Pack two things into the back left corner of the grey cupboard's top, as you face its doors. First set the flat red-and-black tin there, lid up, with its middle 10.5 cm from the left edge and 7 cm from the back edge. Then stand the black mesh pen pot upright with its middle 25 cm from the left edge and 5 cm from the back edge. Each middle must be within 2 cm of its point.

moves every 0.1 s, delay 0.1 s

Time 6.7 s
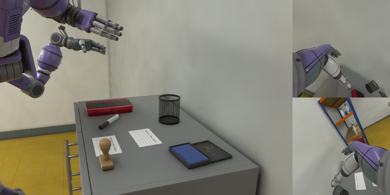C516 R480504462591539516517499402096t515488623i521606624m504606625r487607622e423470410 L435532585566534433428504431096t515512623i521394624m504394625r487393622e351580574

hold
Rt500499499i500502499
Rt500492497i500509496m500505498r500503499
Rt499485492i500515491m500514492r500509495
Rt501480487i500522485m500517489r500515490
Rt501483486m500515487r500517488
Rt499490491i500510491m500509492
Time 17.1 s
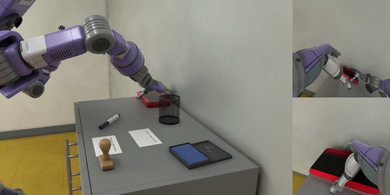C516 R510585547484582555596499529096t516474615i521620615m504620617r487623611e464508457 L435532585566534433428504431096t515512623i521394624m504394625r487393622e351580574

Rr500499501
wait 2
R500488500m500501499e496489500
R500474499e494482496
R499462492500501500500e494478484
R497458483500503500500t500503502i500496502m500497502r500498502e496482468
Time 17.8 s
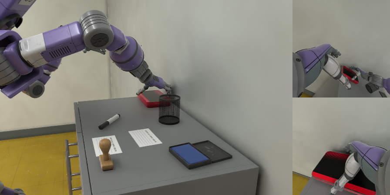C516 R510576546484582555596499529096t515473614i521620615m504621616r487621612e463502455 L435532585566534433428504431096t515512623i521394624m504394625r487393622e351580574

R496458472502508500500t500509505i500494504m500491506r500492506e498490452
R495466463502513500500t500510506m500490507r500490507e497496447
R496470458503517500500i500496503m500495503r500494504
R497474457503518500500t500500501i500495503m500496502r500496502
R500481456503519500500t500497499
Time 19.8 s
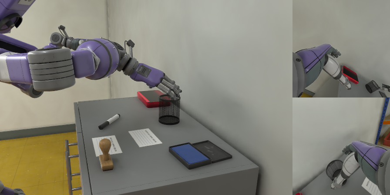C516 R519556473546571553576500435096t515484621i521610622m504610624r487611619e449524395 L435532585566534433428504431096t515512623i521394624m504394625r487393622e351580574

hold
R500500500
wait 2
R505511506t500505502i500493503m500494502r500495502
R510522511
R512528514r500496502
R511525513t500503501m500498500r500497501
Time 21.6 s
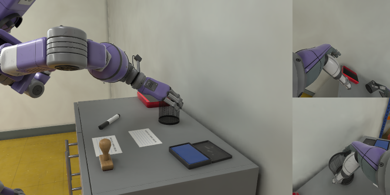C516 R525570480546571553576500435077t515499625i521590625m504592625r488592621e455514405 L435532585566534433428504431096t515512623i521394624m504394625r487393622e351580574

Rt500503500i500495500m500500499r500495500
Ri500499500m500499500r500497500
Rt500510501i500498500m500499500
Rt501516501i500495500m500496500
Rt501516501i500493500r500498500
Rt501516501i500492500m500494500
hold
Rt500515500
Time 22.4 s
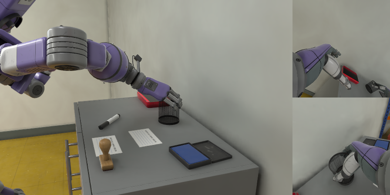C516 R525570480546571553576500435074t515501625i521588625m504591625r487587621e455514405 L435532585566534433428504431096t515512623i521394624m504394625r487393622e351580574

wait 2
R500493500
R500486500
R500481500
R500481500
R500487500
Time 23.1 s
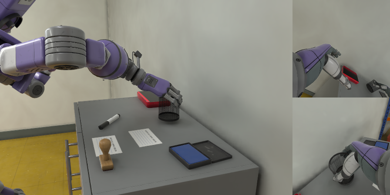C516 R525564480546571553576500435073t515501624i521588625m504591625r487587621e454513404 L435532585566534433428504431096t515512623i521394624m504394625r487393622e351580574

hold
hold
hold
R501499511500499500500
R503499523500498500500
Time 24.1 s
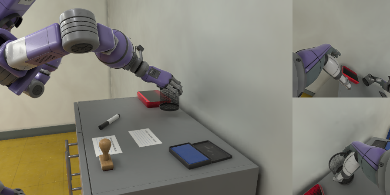C516 R527563502541572557581500441073t515501624i521588625m504591625r487587621e461503425 L435532585566534433428504431096t515512623i521394624m504394625r487393622e351579574

R503510528
R502512517500499499500e506507517
R502513511e506513509
R501511506e505513503
R501508503t499511500i499494500m500496499e503507503
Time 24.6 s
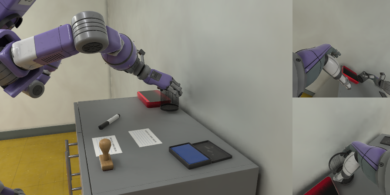C516 R528569511540571557582500443073t515501624i521588625m504591625r487587621e464507434 L435532585566534433428504431096t515512623i521394624m504394625r487393622e351580574

R500504501t500504500i500498500m500499500r500499500
Rt500499500i500501500m500501500r500501500
R500500500i500502500m500502500r500502500
Rt500499500i500502500m500502500r500503500
Rt500498500i500503500m500503500r500503500
Rt500494500i500507500m500505500r500507500
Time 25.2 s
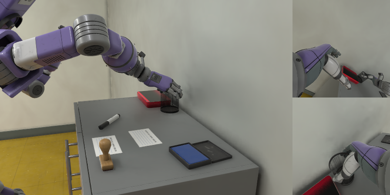C516 R528570512540571557582500443079t515499624i521591625m504594625r487590621e464507434 L435532585566534433428504431096t515512623i521394624m504394625r487393622e351580574

Rt500492500i500507501m500508500r500510500
Rt500495500i500506500r500509500
Ri500504500r500506500
hold
Ri500502500
hold
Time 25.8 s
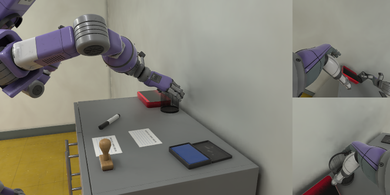C516 R528570512540571557582500443094t515492624i521601626m504601625r487601622e464507434 L435532585566534433428504431096t515512623i521394624m504394625r487393622e351580574

hold
R496493494t500495499i500505499m500506500r500506500
R492485487t500493497i500507497m500508498r500508499
R486475480
R483470475m500503499
R480464472t500499500
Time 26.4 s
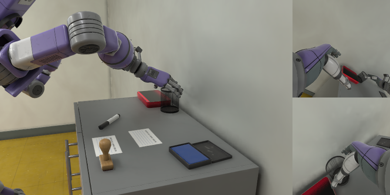C516 R523561504540571558582500443096t515485621i521604625m504609624r487609621e461505424 L435532585566534433428504431096t515512623i521394624m504394625r487393622e351580574

R480464471
R481466472
R484472477
R491484487
hold
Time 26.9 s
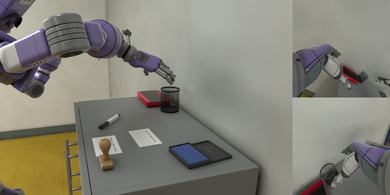C516 R515546492540571558582500443096t515485622i521604625m504609624r487609621e454507407 L435531584566534433428504431096t515512623i521394624m504394625r487393622e351580574

hold
hold
R500499500
hold
hold
hold
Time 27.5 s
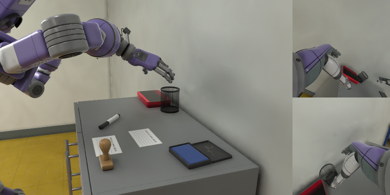C516 R515546492540571557582500443096t515485622i521604625m504609624r487609621e454507407 L435532585566534433428504431096t515512623i521394624m504394625r487393622e351580574

hold
hold
hold
hold
hold
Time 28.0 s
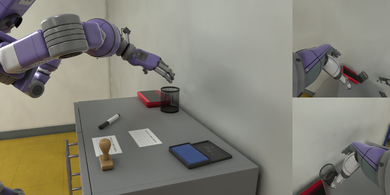C516 R515546492540571557582500443096t515485622i521604625m504609624r487609621e454507407 L435532585566534433428504431096t515512623i521394624m504394625r487393622e351580574

hold
hold
hold
hold
hold
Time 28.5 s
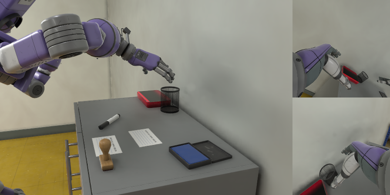C516 R515546492540571557582500443096t515485622i521604625m504609624r487609621e454507407 L435532585566534433428504431096t515512623i521394624m504394625r487393622e351580574

done
